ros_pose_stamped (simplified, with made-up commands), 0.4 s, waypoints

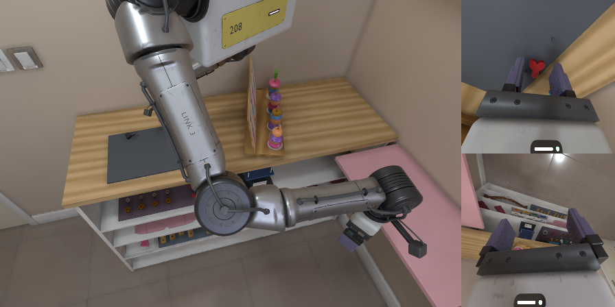R 506 -43 1081, 0 0 -100, 0 -100 0, 94. L -315 -73 895, 1 -17 -98, -100 -3 0, 46. Base. Camera 486 -460 1679, -46 45 -76, 69 73 1
right_pose: {position: {x: 0.5063, y: -0.0427, z: 1.0815}, orientation: {x: 1.000, y: 0.000, z: 0.000, w: 0.000}}
right_gripper: {position: 0.0940}
left_pose: {position: {x: -0.3149, y: -0.0734, z: 0.8947}, orientation: {x: 0.714, y: -0.695, z: 0.063, w: 0.060}}
left_gripper: {position: 0.0464}
base: {forward: 0.0000, left: 0.0000, turn_left: 0.000}

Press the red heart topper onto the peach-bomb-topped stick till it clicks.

right_pose: {position: {x: 0.5064, y: -0.0427, z: 1.0814}, orientation: {x: 1.000, y: 0.000, z: 0.000, w: 0.000}}
left_pose: {position: {x: -0.3145, y: -0.0726, z: 0.8654}, orientation: {x: 0.713, y: -0.695, z: 0.063, w: 0.061}}
base: {forward: -0.0001, left: -0.0002, turn_left: 0.000}
